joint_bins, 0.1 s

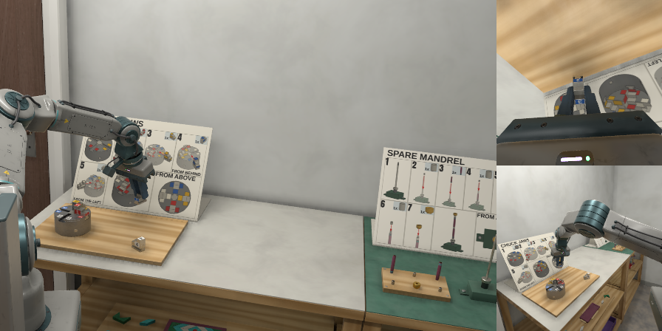R joints -13 64 -62 80 65 51 -18, 685 -264 101, 27 -22 -94, 65 76 1, 18. Torso joints 549. Camera -964 -233 799, 92 -20 -34, -18 -98 7

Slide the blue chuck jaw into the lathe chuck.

116 133 118 128 121 133 164 0 128
